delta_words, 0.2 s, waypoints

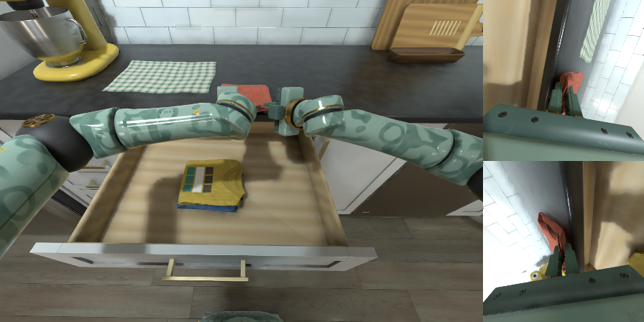R 78 311 462, -39 44 81, 0 88 -48, 8. L -47 309 462, -15 48 87, -1 -88 48, 8. Base. Head 0 50. Camera 506, 0 77 64, 100 0 0

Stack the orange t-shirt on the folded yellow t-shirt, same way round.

R up 15 near 3 tipnear 7 close 1 L up 15 near 4 tipnear 7 close 2 B500500500
